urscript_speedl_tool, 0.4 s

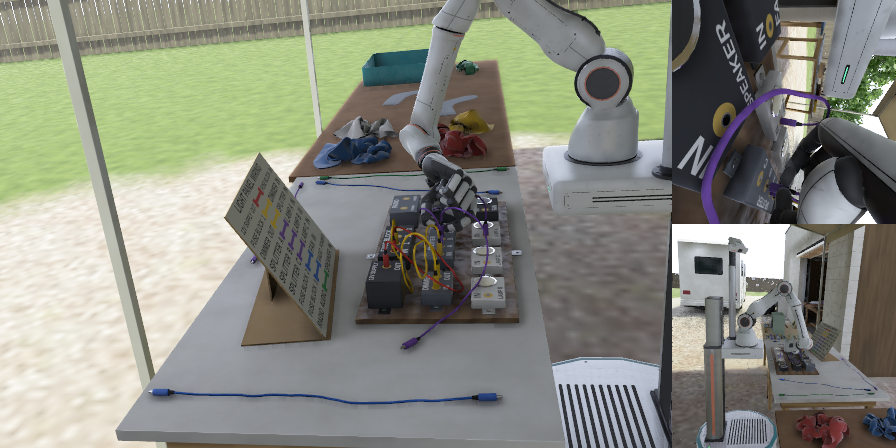R 173 625 1514, -43 54 -73, 86 0 -50, 0, tips 23 53 155, 26 79 157, 9 64 89, -14 61 79, -31 60 72. Base. Camera 687, -4 36 93, 99 11 0

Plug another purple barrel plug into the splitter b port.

speedl(in_tool([0.004, 0.000, 0.004, 0.00, 0.00, 0.00]), a=5)
rq_move(255)
set_thumb([0.000, 0.000, 0.000])
set_index([0.000, 0.000, 0.000])
set_middle([0.000, 0.000, 0.000])
set_ring([0.000, 0.000, 0.000])
set_little([0.000, 0.000, 0.000])
set_base([0.000, 0.000, 0.000])
